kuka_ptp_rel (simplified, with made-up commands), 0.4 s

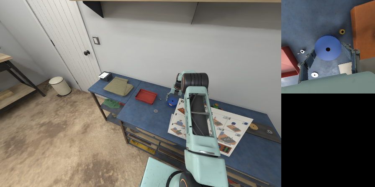R joints -13 67 -10 59 11 54 5, 672 93 829, 1 0 -100, -3 -100 0, 99. Torso joints 405. Base. Camera -5 165 1543, 65 26 -71, 37 -93 0

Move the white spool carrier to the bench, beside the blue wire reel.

PTP_REL {A1 0.12, A2 0.25, A3 0.10, A4 -0.35, A5 0.01, A6 0.28, A7 -0.06}
GRIP(112.1)
